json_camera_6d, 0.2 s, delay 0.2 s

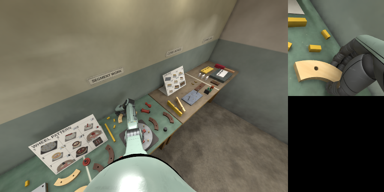R -245 206 1032, 0 71 71, -93 -25 25, 34, tips 20 29 149, 31 82 150, 8 82 150, -14 49 80. Base. Head -9 45. Camera 896, 0 -71 -71
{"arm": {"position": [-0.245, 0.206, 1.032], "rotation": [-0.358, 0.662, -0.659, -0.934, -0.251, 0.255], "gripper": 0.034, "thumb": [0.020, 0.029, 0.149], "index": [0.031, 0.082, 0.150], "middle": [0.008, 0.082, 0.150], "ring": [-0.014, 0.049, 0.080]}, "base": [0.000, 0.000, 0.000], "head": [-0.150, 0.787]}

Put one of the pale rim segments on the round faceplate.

{"arm": {"position": [-0.246, 0.204, 1.030], "rotation": [-0.358, 0.663, -0.657, -0.934, -0.251, 0.256], "gripper": 0.016, "thumb": [0.023, 0.068, 0.134], "index": [0.029, 0.063, 0.144], "middle": [0.007, 0.065, 0.142], "ring": [-0.014, 0.049, 0.076]}, "base": [0.000, 0.000, 0.000], "head": [-0.150, 0.787]}
